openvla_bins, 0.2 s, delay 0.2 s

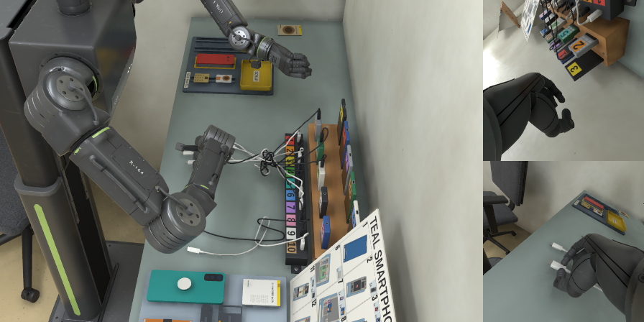R -122 5 1519, -31 67 68, 1 -71 71, 1, tips 14 29 91, 15 48 92, 6 38 52, -9 36 47, -18 35 43. L 188 -253 1548, 98 1 19, -12 -70 70, 6, tips 14 -26 90, 15 -53 92, 5 -37 62, -9 -34 55, -18 -32 50. Base. Camera 1109, 0 -71 -71

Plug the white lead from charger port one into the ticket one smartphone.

128 128 128 128 128 128 1 128 128 127 128 128 128 128 128 128 128 128 128 128 128 128 128 128 128 128 128 128 19 128 128 128 128 128 128 128 128 128 128 128 128 128 128 128 128 128 128
